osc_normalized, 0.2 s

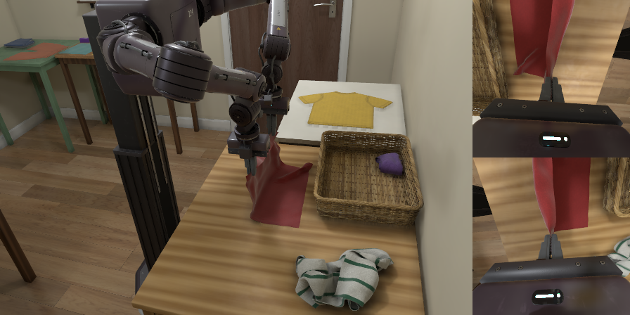R 341 -123 175, 0 10 -100, 100 0 1, 2. L 343 129 165, 0 -10 -99, -100 0 0, 2. Base. Camera 620 -1000 820, -29 79 -54, 95 30 -8

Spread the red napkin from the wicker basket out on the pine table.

[-0.177, 0.002, -0.194, 0.000, 0.000, 0.000, 0.99, -0.166, -0.002, -0.191, 0.004, -0.004, 0.006, 0.99, 0.000, 0.000, 0.000]
